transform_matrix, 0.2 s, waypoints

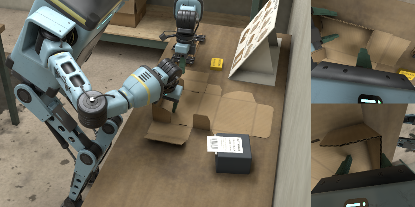R 463 -146 22, -16 25 -95, -99 -6 15, 70. L 489 -4 103, 1 -17 -98, -6 98 -17, 0. Base. Camera 920 -1525 1119, -27 75 -60, 94 34 0
right matrix: 0.018 -0.986 -0.165 0.463 -0.965 -0.061 0.255 -0.146 -0.261 0.154 -0.953 0.022; gripper: 0.070
left matrix: -0.998 -0.061 0.008 0.489 -0.062 0.983 -0.173 -0.004 0.003 -0.173 -0.985 0.103; gripper: 0.000
base: 0.000 0.000 0.000

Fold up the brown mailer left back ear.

right matrix: 0.006 -0.978 -0.209 0.461 -0.967 -0.059 0.246 -0.147 -0.253 0.200 -0.946 0.008
left matrix: -0.998 -0.063 -0.002 0.530 -0.062 0.994 -0.095 0.032 0.008 -0.095 -0.995 0.101
